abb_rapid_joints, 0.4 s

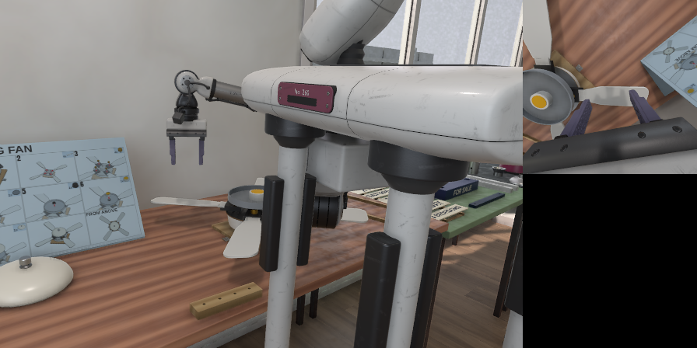R joints 32 115 -71 102 -61 102 95, 635 194 234, 0 0 -100, 30 96 0, 67. Torso joints 507. Base. Camera -446 485 490, 87 -43 -25, -43 -90 4
MoveAbsJ [31.7,114.7,-70.9,102.5,-61.1,101.6,95.2], vmax, fine, tool0;
g_MoveTo 67.5;
Set_torso [507.1];
Set_base [0.0,0.0,0.0];

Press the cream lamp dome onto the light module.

MoveAbsJ [20.5,115.0,-74.4,100.9,-62.1,99.2,103.3], vmax, fine, tool0;
g_MoveTo 42.3;
